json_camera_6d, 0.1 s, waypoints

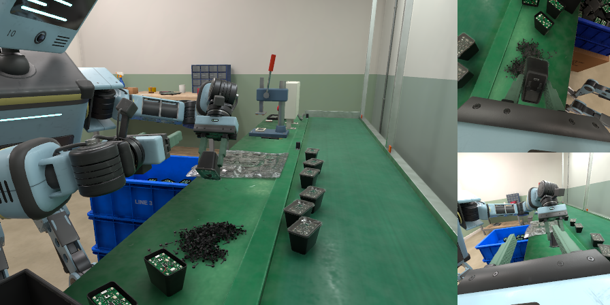R -150 -33 663, 24 -27 93, 97 -3 -25, 74. L -47 22 794, -14 92 -36, -98 -6 21, 40. Camera 390, 0 -97 -26
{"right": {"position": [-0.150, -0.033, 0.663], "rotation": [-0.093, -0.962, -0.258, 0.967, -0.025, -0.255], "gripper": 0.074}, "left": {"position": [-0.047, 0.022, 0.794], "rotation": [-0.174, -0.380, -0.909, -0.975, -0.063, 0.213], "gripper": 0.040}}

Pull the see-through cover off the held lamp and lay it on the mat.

{"right": {"position": [-0.141, -0.035, 0.664], "rotation": [-0.081, -0.941, -0.329, 0.961, 0.013, -0.275], "gripper": 0.074}, "left": {"position": [-0.063, -0.002, 0.782], "rotation": [-0.157, -0.577, -0.802, -0.969, -0.066, 0.238], "gripper": 0.029}}
